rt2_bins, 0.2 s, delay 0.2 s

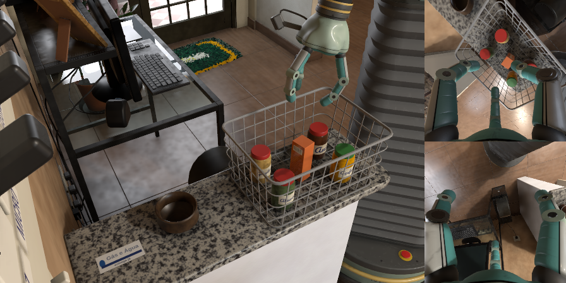R 378 61 277, 0 0 -100, 0 100 0, 142, tips 0 -82 147, 71 41 147, -71 41 147. L 320 557 241, 18 25 -95, 48 -87 -13, 64, tips 0 40 147, 34 -20 147, -35 -20 147. Camera 264 1239 683, 27 -72 -64, -95 -31 -5

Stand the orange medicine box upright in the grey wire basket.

1 128 128 128 128 128 128 0 128 128 128 128 128 128 128 128 128 128 128 128 128 128 128 140 128 128 128 128 128 128 128 128 128
